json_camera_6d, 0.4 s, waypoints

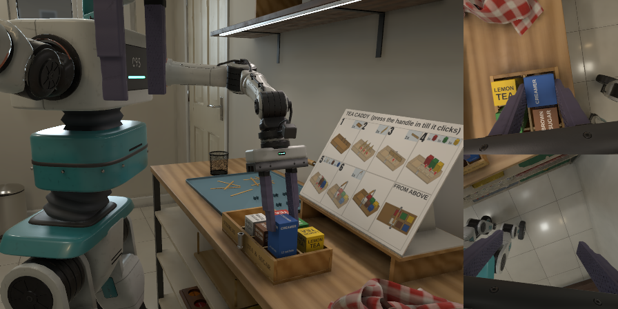R -115 -83 447, -1 98 21, -11 21 -97, 128. L 111 150 786, 9 100 -2, -92 8 -38, 46. Base. Camera 432, 1 -98 -21
{"right": {"position": [-0.115, -0.083, 0.447], "rotation": [0.993, 0.030, -0.111, -0.115, 0.210, -0.971], "gripper": 0.128}, "left": {"position": [0.111, 0.150, 0.786], "rotation": [0.377, -0.049, -0.925, -0.922, 0.079, -0.380], "gripper": 0.046}, "base": [0.000, 0.000, 0.000]}

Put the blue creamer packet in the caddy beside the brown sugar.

{"right": {"position": [-0.115, -0.083, 0.448], "rotation": [0.993, 0.031, -0.111, -0.115, 0.210, -0.971], "gripper": 0.128}, "left": {"position": [0.110, 0.188, 0.795], "rotation": [0.377, -0.049, -0.925, -0.922, 0.080, -0.379], "gripper": 0.044}, "base": [0.000, 0.000, 0.000]}
